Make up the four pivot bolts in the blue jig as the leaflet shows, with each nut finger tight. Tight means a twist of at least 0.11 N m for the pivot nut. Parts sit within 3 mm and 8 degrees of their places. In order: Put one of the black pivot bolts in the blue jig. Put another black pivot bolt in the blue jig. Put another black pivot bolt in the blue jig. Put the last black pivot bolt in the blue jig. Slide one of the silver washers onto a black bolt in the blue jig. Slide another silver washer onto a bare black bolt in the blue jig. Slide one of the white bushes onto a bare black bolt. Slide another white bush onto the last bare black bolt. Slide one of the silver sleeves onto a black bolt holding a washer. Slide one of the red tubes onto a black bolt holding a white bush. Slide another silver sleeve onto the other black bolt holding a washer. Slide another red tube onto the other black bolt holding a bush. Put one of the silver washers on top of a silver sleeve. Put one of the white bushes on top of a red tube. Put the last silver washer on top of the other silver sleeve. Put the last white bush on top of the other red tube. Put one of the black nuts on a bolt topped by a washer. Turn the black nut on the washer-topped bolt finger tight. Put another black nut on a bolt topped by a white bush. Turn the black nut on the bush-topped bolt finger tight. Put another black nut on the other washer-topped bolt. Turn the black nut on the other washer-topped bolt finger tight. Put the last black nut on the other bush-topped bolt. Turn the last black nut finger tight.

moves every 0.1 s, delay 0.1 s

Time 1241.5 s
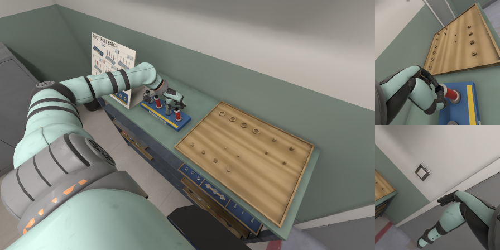C551 R627519247500600500565500576080t513490603i518589604m503590605e611518169 L483623378500600500402500520006t515474590i515449591m506463554e412566334 E540547

L501499498500554500500
L500498498500536500500
L500498499500514500500
hold
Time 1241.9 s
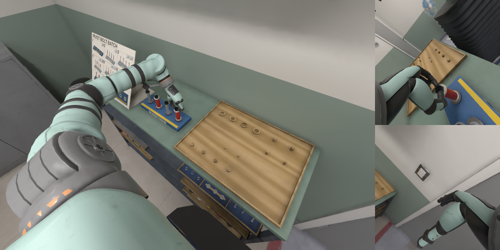C551 R627519247500600500565500576080t513490603i518589604m503590605e611518169 L483623378500600500426500568006t515474590i515449591m506462553e422571340 E540547

hold
Lt500495498i501505498
Lt500498499i500502499
Lt500501500i500499500
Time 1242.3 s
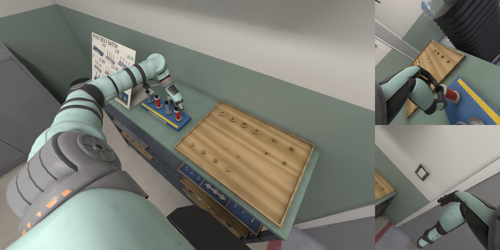C551 R627519247500600500565500576080t513490603i518589604m503590605e611518169 L483623378500600500426500568006t515475590i515449591m506462553e423571340 E540547

hold
Lt500502500i500498500
Lt500503501i500498500
Lt500504501i500497500
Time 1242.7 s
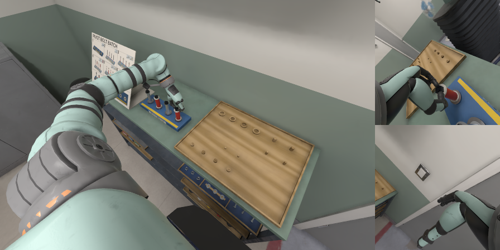C551 R627519247500600500565500576080t513490603i518589604m503590605e611518169 L483623378500600500426500568010t515477590i515447592m506462553e423571340 E540547

Lt500502500
Li499497500m500501504
Lm500500505
L500499499500499500500t499499500m500500505
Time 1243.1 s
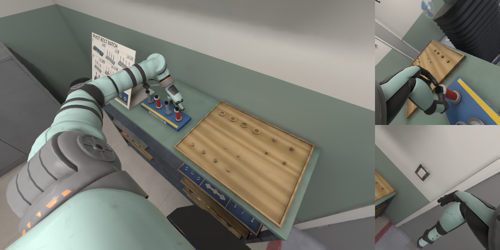C551 R627519247500600500565500576080t513490603i518589604m503590605e611518169 L483623378500600500426500568013t515479591i514444592m506463555e423571340 E540547

L500499499500483500500m500500505
L499499499500463501500m500500504
L498498499500453500500m500501504
L498498499501450499500
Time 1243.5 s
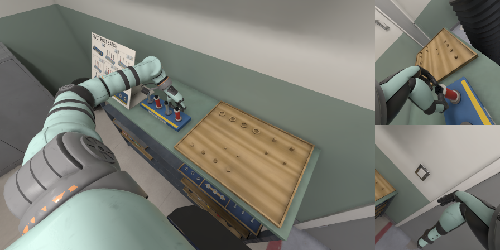C551 R627519247500600500565500576080t513490603i518589604m503590605e611518169 L483624378499600500404499527012t514478591i514443592m506463561e413568335 E540547

L499498500501450500500
L499499500500451500500
L500499499500453499500
L500499498500456499500e496487497
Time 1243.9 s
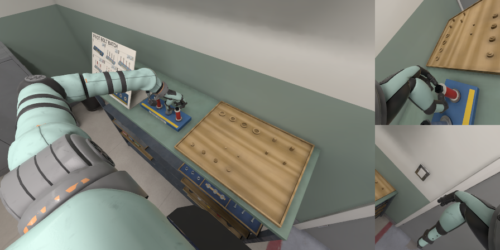C551 R627519247500600500565500576080t513490603i518589604m503590605e611518170 L483624379498600499411498454012t514478591i514443592m506464562e406554331 E540547

L500498498501456499500e496513495
L499498499501453499500
L498498500501450500500
L499498500502449500500
